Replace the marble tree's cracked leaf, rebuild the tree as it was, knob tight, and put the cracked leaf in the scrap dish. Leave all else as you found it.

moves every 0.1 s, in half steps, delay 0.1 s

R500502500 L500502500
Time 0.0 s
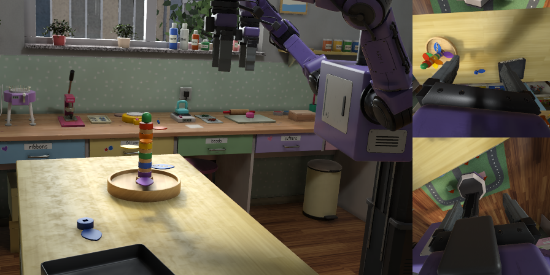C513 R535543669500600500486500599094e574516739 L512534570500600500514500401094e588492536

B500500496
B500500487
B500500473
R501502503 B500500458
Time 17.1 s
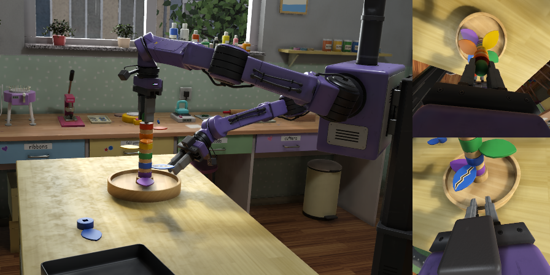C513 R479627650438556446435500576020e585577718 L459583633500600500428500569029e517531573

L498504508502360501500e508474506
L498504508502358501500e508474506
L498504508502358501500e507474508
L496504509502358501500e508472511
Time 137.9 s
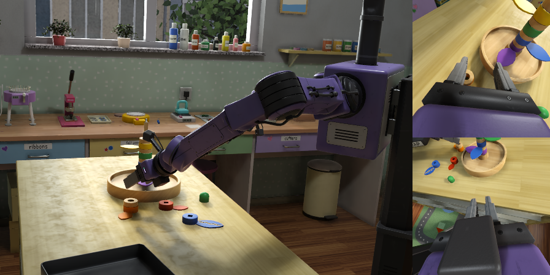C513 R520605678438557447435500576020e622561755 L457623593444557560573500569060e543543521

L491526464500508500500
hold
hold
L498502499
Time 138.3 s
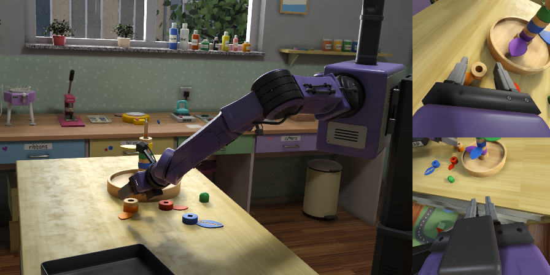C513 R520605678438557447435500576020e622561755 L456626588446557562575500566060e541542522

hold
hold
L499502502
hold
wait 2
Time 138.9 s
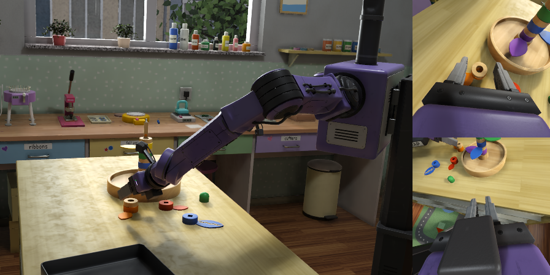C513 R520605678438557447435500576020e622561755 L455626588446557562575500566060e541542522

L496522504
L494540508e484524510
L494554508e477530515
L496552504
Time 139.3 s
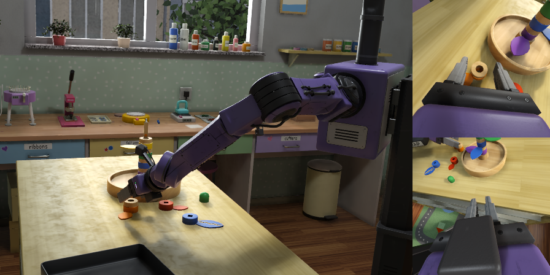C513 R520605678438557447435500576020e622561755 L455631589446557562575500566060e539545523

L496536503
hold
L500508500
hold
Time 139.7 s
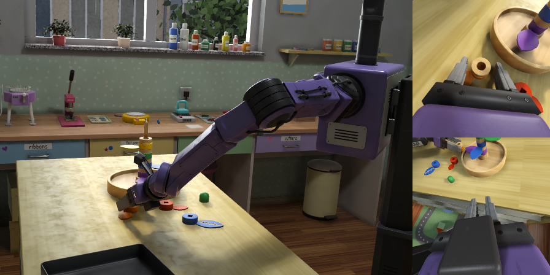C513 R520605678438558447435500576020e622561755 L454635590446557562575500566060e538548524

hold
L499504502500500500495
hold
L499502502500500500495
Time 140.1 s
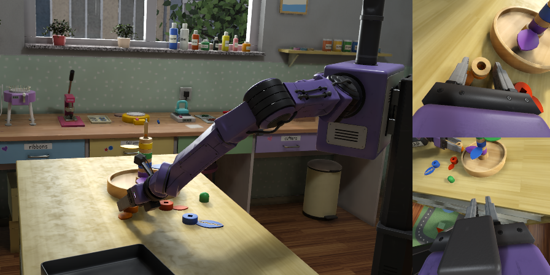C513 R520605678438558447435500576020e622561755 L454635590446557562575500566055e538548524

hold
L500502500500500500495
hold
L500504500500500500495
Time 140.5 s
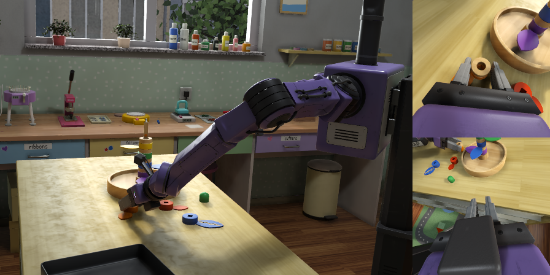C513 R520605678438557447435500576020e622561755 L454635590446557562575500566045e538548524

hold
L500504500500500500495
hold
L500504500500500500495
hold
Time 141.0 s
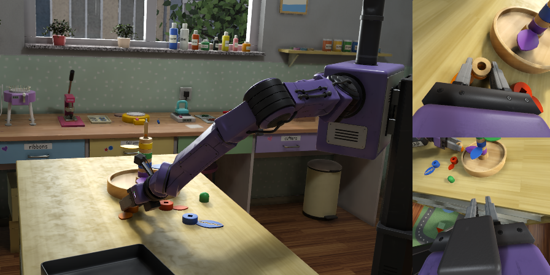C513 R520605678438557447435500576020e622561755 L454635590446557562575500566041e538548524

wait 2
L499488502
L499468502
L497432505506500505500e515456492
L498404508511498510500e524444487
